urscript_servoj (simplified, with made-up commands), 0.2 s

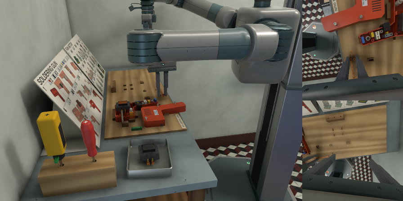R joints 113 42 -96 108 -71 93 -114, 556 -206 219, 0 0 -100, 0 -100 0, 128. L joints 93 24 -97 122 -91 84 24, 462 45 39, 0 0 -100, 96 27 0, 22. Torso joints 624. Base. Camera 367 1041 475, 13 -89 -43, -99 -13 -3
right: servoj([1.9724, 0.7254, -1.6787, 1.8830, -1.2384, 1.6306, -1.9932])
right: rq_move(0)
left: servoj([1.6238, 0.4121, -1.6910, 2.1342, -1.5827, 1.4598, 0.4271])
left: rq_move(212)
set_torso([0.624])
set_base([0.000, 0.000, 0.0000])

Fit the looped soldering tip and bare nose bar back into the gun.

left: servoj([1.6889, 0.4940, -1.6394, 2.1310, -1.4890, 1.5030, 0.3380])
left: rq_move(233)
set_base([0.000, 0.000, -0.0002])
